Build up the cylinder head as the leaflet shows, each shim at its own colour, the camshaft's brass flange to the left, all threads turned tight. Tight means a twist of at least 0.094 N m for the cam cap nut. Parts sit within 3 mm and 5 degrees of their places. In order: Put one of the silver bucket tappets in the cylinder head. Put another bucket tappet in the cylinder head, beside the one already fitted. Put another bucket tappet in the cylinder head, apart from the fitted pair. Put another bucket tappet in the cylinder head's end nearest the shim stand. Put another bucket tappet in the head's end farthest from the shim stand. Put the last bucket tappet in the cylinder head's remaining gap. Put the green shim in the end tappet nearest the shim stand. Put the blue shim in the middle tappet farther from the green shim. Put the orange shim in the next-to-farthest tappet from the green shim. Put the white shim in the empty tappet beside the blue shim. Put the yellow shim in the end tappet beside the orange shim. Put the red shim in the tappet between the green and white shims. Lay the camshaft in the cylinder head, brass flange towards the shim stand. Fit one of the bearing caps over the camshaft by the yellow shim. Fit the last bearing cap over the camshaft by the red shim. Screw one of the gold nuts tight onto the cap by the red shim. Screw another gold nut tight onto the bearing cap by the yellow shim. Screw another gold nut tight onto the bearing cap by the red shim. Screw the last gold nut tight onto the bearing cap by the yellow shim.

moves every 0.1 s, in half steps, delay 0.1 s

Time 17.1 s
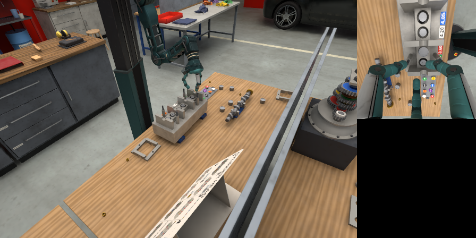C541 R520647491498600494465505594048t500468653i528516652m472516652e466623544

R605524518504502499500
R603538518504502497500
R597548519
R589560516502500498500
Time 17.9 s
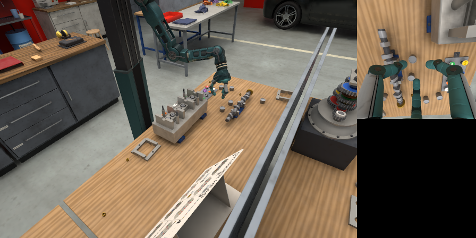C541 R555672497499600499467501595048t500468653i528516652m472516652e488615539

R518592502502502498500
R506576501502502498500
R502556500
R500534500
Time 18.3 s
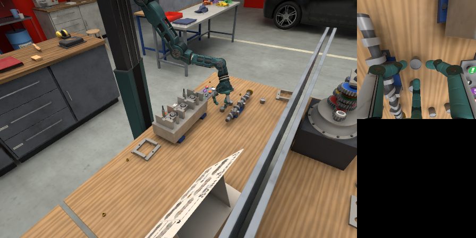C541 R557688498499600500468500595048t500468653i528516652m472516652e493612538

hold
R498502500
hold
Rt500501500
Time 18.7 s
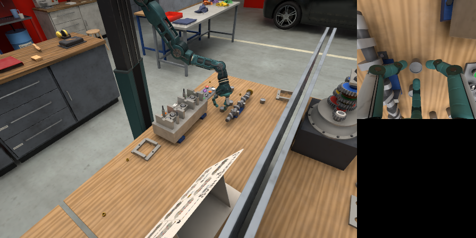C541 R557690497500600500468500595048t500468653i528516652m472516652e493612537

R500506500t500506500i496498500m504498500
R500514498
R502514498t500506500i496498500m504498500
R500512498t500505500i496498500m504498500
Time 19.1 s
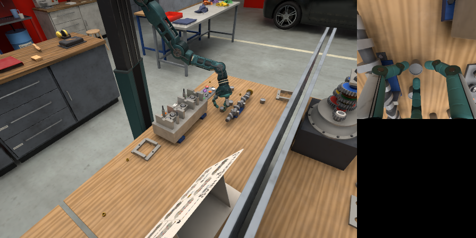C541 R557692497500600500468500595038t500474653i524514652m476514652e494611537

Rt500505500i496498500m504498500
R500502500t500506500i496498500m504498500
Rt500506500i496498500m504497500
Rt500500499i496498500m501500500
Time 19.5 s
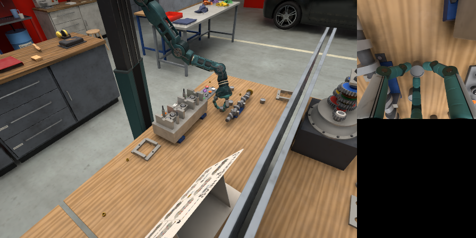C541 R557693497500600500468500595030t500479653i521512653m478512653e495610537

Rt500503498i496498498m504498498
Rt500508497i491495496m510495496
Rt500511496i489494495m513492494
Rt500508497i491495496m510494496
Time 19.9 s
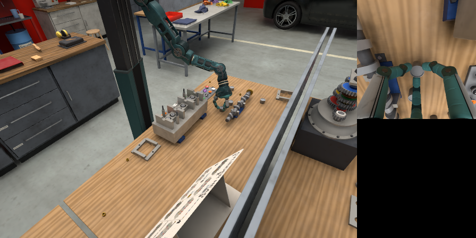C541 R557693497500600500468500595027t500480652i520511652m480512652e495610537

hold
hold
R500486498500502500500
R499466496502506500500
R496446482502512500500
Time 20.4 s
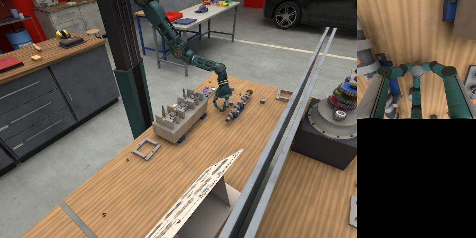C541 R557691497500600500469500595028t500480652i520511652m480512652e494611537

R487432463502520500500
R476424445502526500500t500509496i490494495m511493495
R465424432502530500500t500510496i488493494m512493494
R452430430502532500500t500511495i487493494m514492493
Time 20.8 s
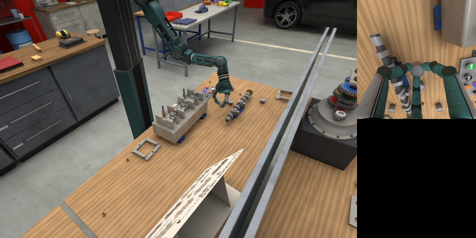C541 R552674486501600501488499599027t500480652i519511652m480512652e491612533

R440434433502532500500
R429438441502530500500
R422442448502530500500
R414446459502532502500
